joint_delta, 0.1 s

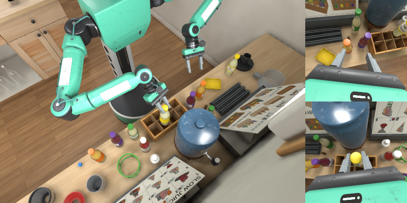R joints 76 40 -74 118 -132 84 64, 625 -129 284, 61 10 -78, 16 -99 0, 30. L joints 110 53 -119 134 -129 56 74, 529 171 258, 57 -22 -79, -37 -93 0, 60. Torso joints 655. Camera 910 -379 1055, -41 26 -88, 61 79 -5

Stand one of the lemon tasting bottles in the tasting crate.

R477502489500473485506470
